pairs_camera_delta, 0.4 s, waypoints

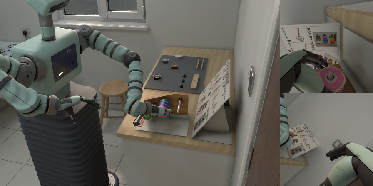R -191 75 947, 50 63 59, 78 -63 1, 81, tips 13 -10 103, 18 89 104, 3 90 105. L 114 100 1352, 28 12 95, -96 0 28, 65, tips 13 0 105, 18 -78 105, 4 -78 106. Base. Camera 875, -5 -86 -51

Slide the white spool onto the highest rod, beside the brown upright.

R: position x=+0 y=+0 z=+0 thumb thumb_x=+0 thumb_y=+0 thumb_z=+0 index index_x=+0 index_y=+0 index_z=+0 middle middle_x=+0 middle_y=+0 middle_z=+0 | L: position x=-9 y=-20 z=-44 rotation rx=-1.2 ry=-0.3 rz=-0.4 grip=+1 thumb thumb_x=+0 thumb_y=+1 thumb_z=+0 index index_x=+0 index_y=+0 index_z=+0 middle middle_x=+0 middle_y=+0 middle_z=+0 | base forward=+0 left=+0 turn_left=+0.0
